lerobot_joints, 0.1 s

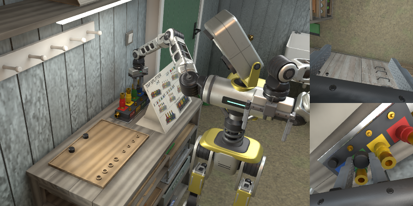R joints 59 145 -131 70 146 -54 11, -231 -635 976, 0 0 -100, 90 -44 0, 29. L joints 152 27 -121 88 -38 97 -131, 381 136 1311, 0 0 -100, 0 100 0, 110. Torso joints 477. Base. Camera 1250 156 1857, -78 -35 -51, -44 89 6
{"right_j1.pos": 58.6, "right_j2.pos": 145.4, "right_j3.pos": -130.7, "right_j4.pos": 70.5, "right_j5.pos": 145.9, "right_j6.pos": -53.6, "right_j7.pos": 11.2, "right_grip.pos": 26, "left_j1.pos": 152.0, "left_j2.pos": 27.2, "left_j3.pos": -120.5, "left_j4.pos": 88.3, "left_j5.pos": -37.9, "left_j6.pos": 97.5, "left_j7.pos": -130.6, "left_grip.pos": 100, "t1.pos": 476.6, "forward.pos": 0.0, "left.pos": 0.0, "turn_left.pos": 0.0}

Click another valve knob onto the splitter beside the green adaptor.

{"right_j1.pos": 65.7, "right_j2.pos": 144.4, "right_j3.pos": -136.8, "right_j4.pos": 65.3, "right_j5.pos": 145.2, "right_j6.pos": -52.2, "right_j7.pos": 13.5, "right_grip.pos": 14, "left_j1.pos": 152.0, "left_j2.pos": 27.2, "left_j3.pos": -120.5, "left_j4.pos": 88.4, "left_j5.pos": -37.9, "left_j6.pos": 97.5, "left_j7.pos": -130.6, "left_grip.pos": 100, "t1.pos": 476.6, "forward.pos": -0.1, "left.pos": 0.0, "turn_left.pos": 0.0}
